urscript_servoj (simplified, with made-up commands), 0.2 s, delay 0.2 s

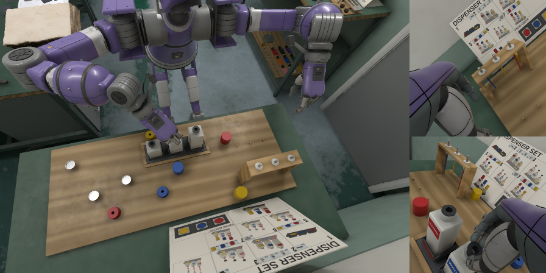R joints 137 61 -93 126 86 -57 43, 467 -101 149, -9 18 -98, 87 50 2, 21, tips 15 29 124, 23 65 125, 7 65 125, -10 41 61. L joints 136 77 -73 113 89 -84 26, 485 318 240, 0 0 -100, -98 17 0, 32, tips 15 -14 125, 15 -79 125, 7 -44 74, -10 -40 66. Torso joints 344. Base. Camera 769 -112 766, -39 17 -90, 26 96 7
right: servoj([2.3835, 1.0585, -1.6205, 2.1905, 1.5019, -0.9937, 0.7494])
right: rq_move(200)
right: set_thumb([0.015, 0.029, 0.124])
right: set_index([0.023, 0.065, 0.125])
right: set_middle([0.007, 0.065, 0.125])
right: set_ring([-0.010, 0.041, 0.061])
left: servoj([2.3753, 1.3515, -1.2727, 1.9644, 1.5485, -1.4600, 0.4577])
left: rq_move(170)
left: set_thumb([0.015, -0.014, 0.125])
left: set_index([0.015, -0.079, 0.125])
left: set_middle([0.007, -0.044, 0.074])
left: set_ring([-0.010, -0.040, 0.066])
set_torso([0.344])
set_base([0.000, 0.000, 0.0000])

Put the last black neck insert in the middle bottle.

right: servoj([2.3892, 1.0454, -1.6293, 2.2065, 1.4460, -1.0185, 0.7811])
right: rq_move(240)
right: set_thumb([0.015, 0.034, 0.123])
right: set_index([0.023, 0.063, 0.124])
right: set_middle([0.007, 0.063, 0.124])
left: servoj([2.3753, 1.3523, -1.2727, 1.9641, 1.5487, -1.4598, 0.4568])
left: set_ring([-0.010, -0.040, 0.065])
